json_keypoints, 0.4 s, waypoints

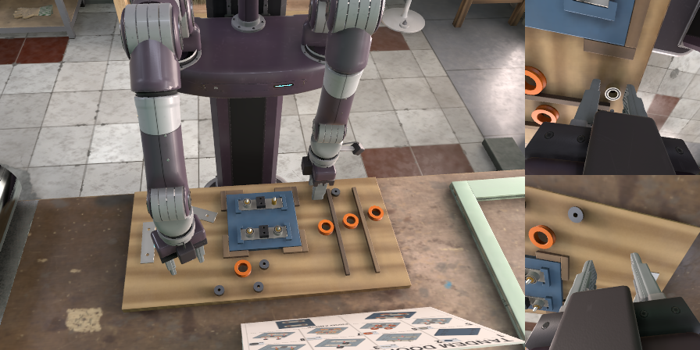R 525 -177 86, 0 1 -100, 39 -92 0, 52. L 319 149 34, 0 0 -100, -100 0 0, 36. Base. Camera 938 -75 899, -61 8 -79, 10 100 3
{"right": {"points": [524.9, -177.4, 206.2, 511.1, -143.6, 86.3, 538.8, -209.7, 86.0]}, "left": {"points": [319.8, 148.3, 153.8, 291.5, 148.5, 34.0, 347.1, 148.6, 33.7]}, "base": [0.0, 0.0, 0.000]}

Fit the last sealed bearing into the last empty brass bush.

{"right": {"points": [524.1, -177.5, 206.6, 510.3, -143.7, 86.8, 538.1, -209.8, 86.5]}, "left": {"points": [318.2, 147.7, 153.5, 307.9, 148.0, 33.5, 327.9, 148.0, 33.5]}}
